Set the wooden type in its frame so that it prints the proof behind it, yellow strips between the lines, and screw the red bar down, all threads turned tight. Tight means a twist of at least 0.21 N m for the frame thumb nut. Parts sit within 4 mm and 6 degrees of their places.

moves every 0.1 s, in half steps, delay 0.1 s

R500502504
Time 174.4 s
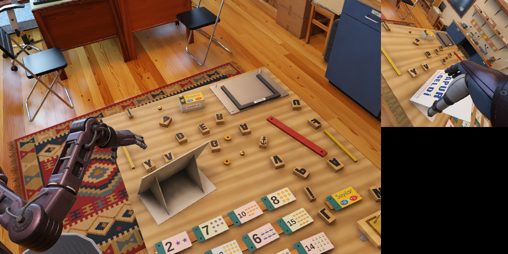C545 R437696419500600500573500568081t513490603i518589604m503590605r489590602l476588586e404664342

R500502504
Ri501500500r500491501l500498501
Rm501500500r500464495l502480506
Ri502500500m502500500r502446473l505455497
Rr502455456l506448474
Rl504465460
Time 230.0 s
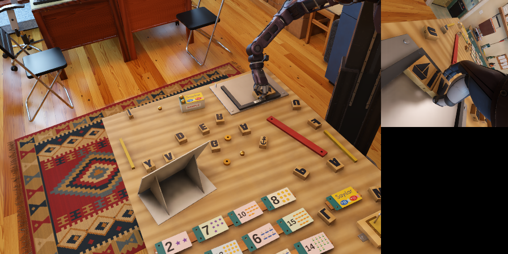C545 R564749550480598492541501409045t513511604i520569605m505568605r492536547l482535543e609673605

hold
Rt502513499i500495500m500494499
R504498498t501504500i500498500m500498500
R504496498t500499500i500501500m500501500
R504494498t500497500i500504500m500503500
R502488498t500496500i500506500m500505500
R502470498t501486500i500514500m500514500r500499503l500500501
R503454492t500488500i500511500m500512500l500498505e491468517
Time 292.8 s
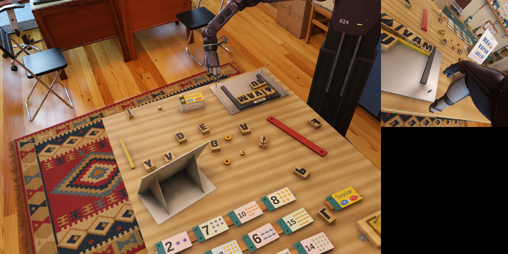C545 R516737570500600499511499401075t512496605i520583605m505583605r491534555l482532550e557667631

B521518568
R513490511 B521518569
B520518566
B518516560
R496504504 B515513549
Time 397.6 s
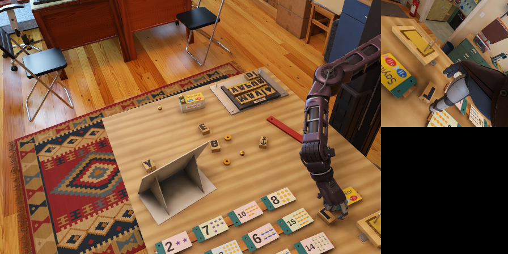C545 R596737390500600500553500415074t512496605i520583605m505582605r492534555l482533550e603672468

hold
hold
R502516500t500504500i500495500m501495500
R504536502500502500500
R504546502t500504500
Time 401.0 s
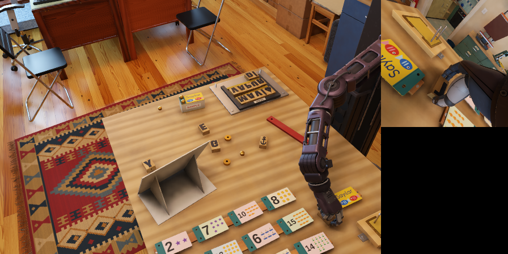C545 R597751390500600500552500415045t513509605i520567605m505567605r492534553l482533548e608682464

R502436502r500500498l501501498
R504442502t501516498r500500498l500500498e480454507
R504464502e488470501
R504488502i499492499r500500498l500500498
hold
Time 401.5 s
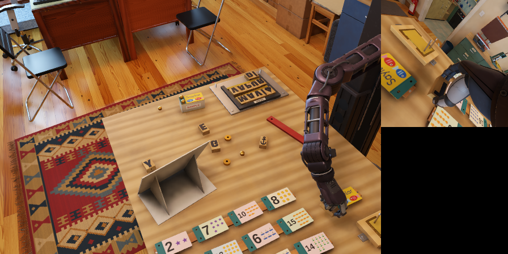C545 R596738390500600500552500415045t512509604i520567605m506567605r492534550l483533545e603671467

hold
Rr500501499l500501499
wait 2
R504498504
Rm499492499r499501499l500501500
hold
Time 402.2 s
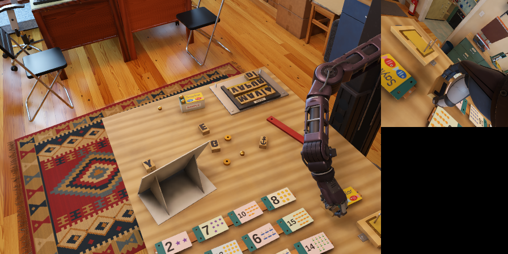C545 R597738390500600500552500415045t512509604i520567605m506567605r492535548l482534543e603671468

hold
R504500502
R514504505
R531510512e500522522
R547512517500502500500t501515498r500501499e498532532
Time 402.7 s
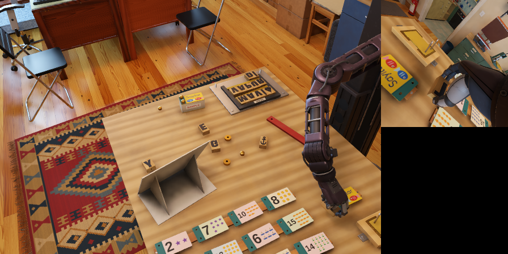C545 R599738390500600500552500415045t512509604i520567605m505567605r491535548l482535543e603671468

R558510520500506500500e499536540
R557502518500510500500e503542542
R547490515500514500500e507540538
R533482512500516500500t501514499e506532530
R521482507500514500500i499493500m500493499e505522520
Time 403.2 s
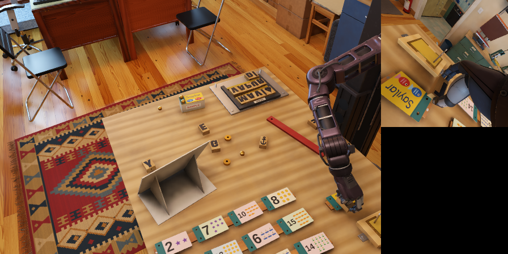C545 R612739395500600500545500411045t512509604i520567605m505567605r491536547l482535543e603681479

R510488503500508498500t501513499
hold
hold
Rt501513499i500494499
R502498500500500502500t501512499m500494499
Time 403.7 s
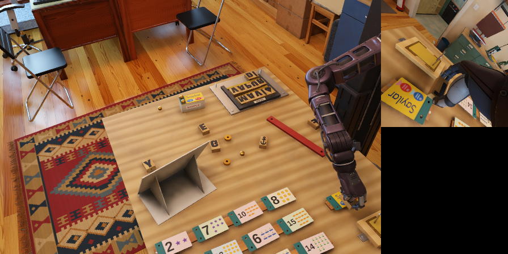C545 R613737395501600500540500408045t512508604i520567606m505567606r491536547l482535543e603684482

B499500500
B495500500
B490501500
B484501500
B479502500
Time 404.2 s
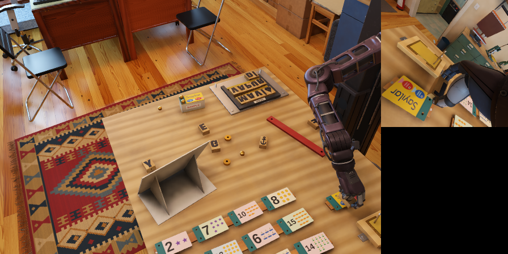C545 R613737397500600500540500408045t512508604i520567605m506567606r491536547l482535543e603684483

B474502500
B470503500
B465503500
B460503500
B456503501
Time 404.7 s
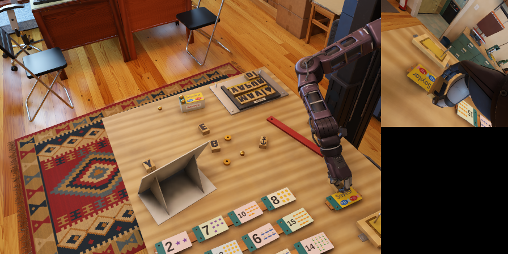C545 R608737411500600500540500408045t512508604i520567605m506567606r491536547l482535543e598684498

B452504501
B449504500
B445504500
B442505500
B438505500
